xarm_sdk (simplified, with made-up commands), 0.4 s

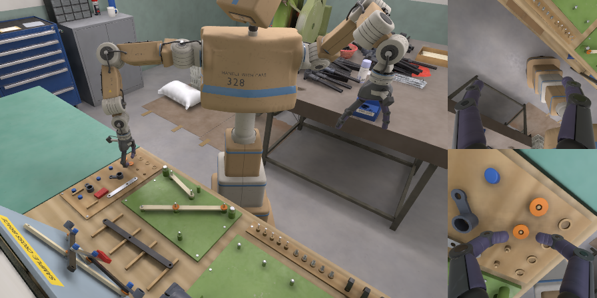R 139 -552 19, 0 0 -100, -99 16 0, 39, tips 0 -28 130, 0 28 131. L 446 308 434, 0 0 -100, 0 -100 0, 126, tips 0 75 146, 0 -74 147. Base. Camera 1171 -162 900, -79 4 -61, 3 100 3
right.set_servo_cartesian([139.0, -552.2, 18.7, -180.0, 0.1, -99.5])
right.set_gripper_position(265)
right.move_thumb(0.0, -28.4, 130.1)
right.move_index(0.0, 27.6, 130.7)
left.set_servo_cartesian([445.7, 308.1, 434.0, -180.0, 0.1, 0.0])
left.set_gripper_position(850)
left.move_thumb(0.0, 74.6, 146.0)
left.move_index(0.0, -74.0, 146.6)
base.move(0.0, 0.0, 0.0)

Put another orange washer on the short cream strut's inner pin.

right.set_servo_cartesian([138.8, -551.6, 6.8, -179.9, 0.0, -99.5])
right.move_thumb(0.0, -28.3, 130.1)
right.move_index(0.0, 27.1, 130.6)
left.set_servo_cartesian([445.6, 308.0, 434.0, -180.0, 0.1, 0.0])
